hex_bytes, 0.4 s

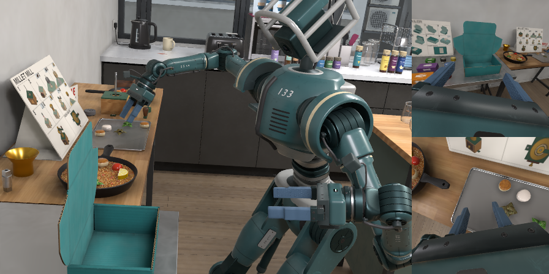R -249 525 1585, -45 84 -31, -56 1 83, 52. L 169 399 763, -96 17 21, 24 15 96, 110. Base. Camera 621, 3 34 94, 100 -8 0

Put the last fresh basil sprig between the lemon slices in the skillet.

5FDC5277F60A855ADF86D800800800800800800000800800800
